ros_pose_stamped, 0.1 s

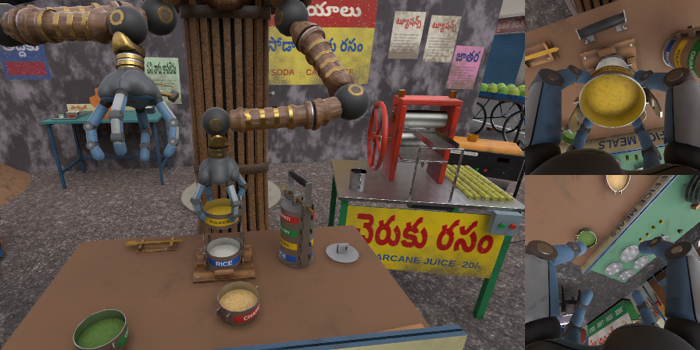R 669 -223 478, 41 1 -91, 91 -4 40, 129, tips 0 -74 179, 74 0 179, 0 74 179, -74 0 179. L 467 -45 215, 0 1 -100, -51 86 1, 109, tips 0 65 179, 65 0 179, 0 -64 179, -64 0 179. Base. Camera 1343 -14 680, -92 11 -37, 11 99 0
right_pose: {position: {x: 0.6687, y: -0.2226, z: 0.4775}, orientation: {x: 0.704, y: 0.679, z: 0.154, w: 0.139}}
right_gripper: {position: 0.1289}
right_thumb: {thumb_x: 0.0000, thumb_y: -0.0743, thumb_z: 0.1786}
right_index: {index_x: 0.0741, index_y: -0.0003, index_z: 0.1790}
right_middle: {middle_x: 0.0002, middle_y: 0.0743, middle_z: 0.1789}
right_ring: {ring_x: -0.0742, ring_y: -0.0003, ring_z: 0.1787}
left_pose: {position: {x: 0.4668, y: -0.0446, z: 0.2151}, orientation: {x: 0.262, y: -0.965, z: -0.003, w: 0.001}}
left_gripper: {position: 0.1094}
left_thumb: {thumb_x: 0.0000, thumb_y: 0.0646, thumb_z: 0.1787}
left_index: {index_x: 0.0646, index_y: -0.0001, index_z: 0.1786}
left_middle: {middle_x: 0.0000, middle_y: -0.0644, middle_z: 0.1786}
left_ring: {ring_x: -0.0645, ring_y: 0.0000, ring_z: 0.1786}
base: {forward: 0.0000, left: 0.0000, turn_left: 0.000}

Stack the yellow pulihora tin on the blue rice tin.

right_pose: {position: {x: 0.6687, y: -0.2223, z: 0.4776}, orientation: {x: 0.704, y: 0.680, z: 0.154, w: 0.138}}
right_gripper: {position: 0.1292}
right_thumb: {thumb_x: 0.0000, thumb_y: -0.0739, thumb_z: 0.1786}
right_index: {index_x: 0.0744, index_y: -0.0003, index_z: 0.1790}
right_middle: {middle_x: 0.0002, middle_y: 0.0750, middle_z: 0.1789}
right_ring: {ring_x: -0.0749, ring_y: -0.0003, ring_z: 0.1787}
left_pose: {position: {x: 0.4664, y: -0.0444, z: 0.1719}, orientation: {x: 0.262, y: -0.965, z: -0.001, w: 0.000}}
left_gripper: {position: 0.0948}
left_thumb: {thumb_x: 0.0000, thumb_y: 0.0492, thumb_z: 0.1758}
left_index: {index_x: 0.0431, index_y: 0.0000, index_z: 0.1741}
left_middle: {middle_x: 0.0000, middle_y: -0.0427, middle_z: 0.1741}
left_ring: {ring_x: -0.0429, ring_y: 0.0000, ring_z: 0.1741}
base: {forward: 0.0000, left: 0.0001, turn_left: 0.000}
